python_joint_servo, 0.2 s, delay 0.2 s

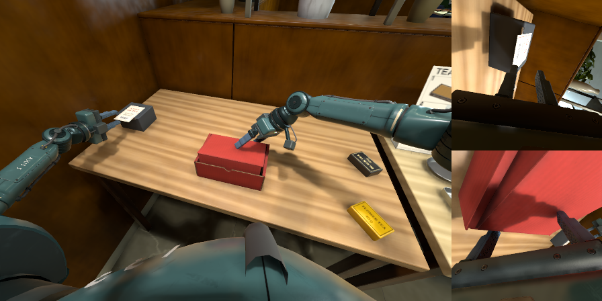R joints 88 22 -104 71 124 -49 -11, 555 7 93, 2 61 -79, -71 57 41, 100. L joints 13 58 -8 72 -65 21 32, 596 537 111, 96 -12 -25, 25 -2 97, 32. Torso joints 334. Base. Head 9 46. Camera 109 13 504, 69 11 -71, 16 -99 0
right.servo_j([1.537, 0.378, -1.823, 1.238, 2.160, -0.848, -0.190])
right.gripper.move(0.100)
left.servo_j([0.225, 1.016, -0.148, 1.264, -1.140, 0.362, 0.551])
left.gripper.move(0.032)
torso.move(0.334)
base.move(0.000, 0.000, 0.000)
head.move(0.164, 0.796)

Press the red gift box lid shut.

right.servo_j([1.537, 0.376, -1.829, 1.236, 2.154, -0.845, -0.189])
left.servo_j([0.238, 0.989, -0.125, 1.232, -1.128, 0.387, 0.503])
